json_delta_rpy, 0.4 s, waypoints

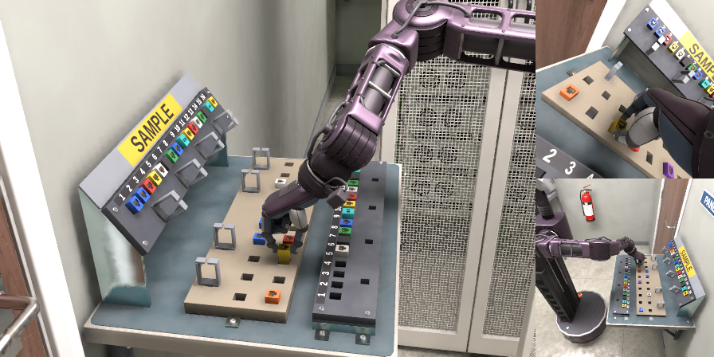R 558 13 47, 0 0 -100, 100 2 0, 8, tips 13 25 105, 14 53 105, 5 37 57, -8 34 51, -17 33 46. Base. Camera 380 789 597, 22 -85 -47, -97 -23 -5

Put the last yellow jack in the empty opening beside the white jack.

{"arm": {"position": {"x": -47.3, "y": -0.2, "z": 28.6}, "rotation": {"roll": 0.0, "pitch": 0.0, "yaw": 0.1}, "grip": 0.00, "thumb": {"thumb_x": 0.9, "thumb_y": 9.5, "thumb_z": -2.5}, "index": {"index_x": 1.2, "index_y": -9.9, "index_z": -2.9}, "middle": {"middle_x": 0.0, "middle_y": 0.0, "middle_z": -2.0}, "ring": {"ring_x": 0.0, "ring_y": 0.0, "ring_z": -2.0}, "little": {"little_x": 0.0, "little_y": 0.0, "little_z": -2.0}}, "base": {"forward": 0.0, "left": 0.2, "turn_left": 0.0}}
